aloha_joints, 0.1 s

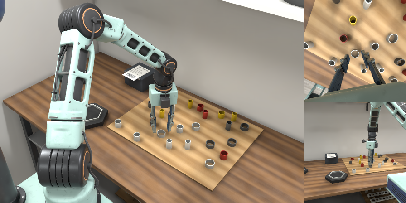R joints -39 40 -39 104 34 48 -67, 510 75 56, 0 0 -100, 76 -65 0, 46. Torso joints 297. Base. Camera -261 -518 907, 61 51 -60, 65 -76 1
[-0.675, 0.700, -0.689, 1.823, 0.588, 0.838, -1.173, 0.33, 0.297, 0.000, 0.000, 0.000]

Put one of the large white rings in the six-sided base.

[-0.663, 0.716, -0.670, 1.832, 0.602, 0.811, -1.182, 0.33, 0.297, 0.000, 0.000, 0.000]
